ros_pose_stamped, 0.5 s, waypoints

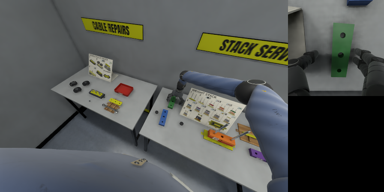R 877 18 32, 0 3 -100, 1 100 3, 108, tips 0 -66 176, 15 65 178, -15 64 178. Base. Camera 130 31 891, 59 29 -75, 43 -90 0
pose: {position: {x: 0.8770, y: 0.0182, z: 0.0316}, orientation: {x: -0.006, y: -1.000, z: -0.017, w: 0.002}}
gripper: {position: 0.1076}
thumb: {thumb_x: 0.0000, thumb_y: -0.0657, thumb_z: 0.1763}
index: {index_x: 0.0152, index_y: 0.0646, index_z: 0.1783}
middle: {middle_x: -0.0152, middle_y: 0.0643, middle_z: 0.1785}
base: {forward: 0.0000, left: 0.0000, turn_left: 0.000}

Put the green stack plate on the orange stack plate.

pose: {position: {x: 0.8776, y: 0.0177, z: 0.0316}, orientation: {x: -0.010, y: -1.000, z: -0.014, w: 0.000}}
gripper: {position: 0.0076}
thumb: {thumb_x: 0.0000, thumb_y: 0.0118, thumb_z: 0.1793}
index: {index_x: 0.0152, index_y: 0.0223, index_z: 0.1899}
middle: {middle_x: -0.0152, middle_y: 0.0253, middle_z: 0.1891}
